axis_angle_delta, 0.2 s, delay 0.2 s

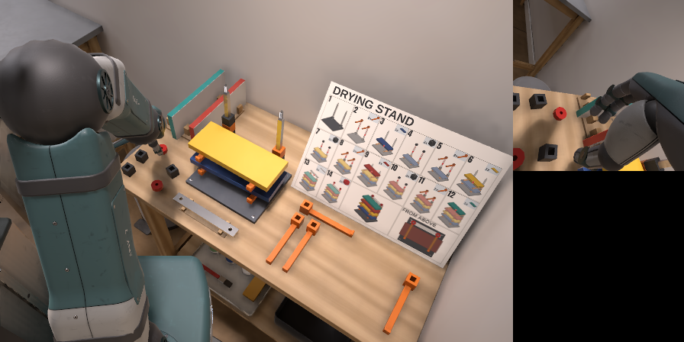R -7 531 163, 6 13 -99, -20 97 12, 46, tips 15 16 125, 24 77 125, 6 77 125. Base. Camera 229 -113 874, 1 61 -79, 100 0 1

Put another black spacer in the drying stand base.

position: -0.1 0.3 -4.1; rotation: 0.13 -0.66 0.74 19.1; thumb: 0.0 0.0 0.0
base: 0.0 0.0 0.0
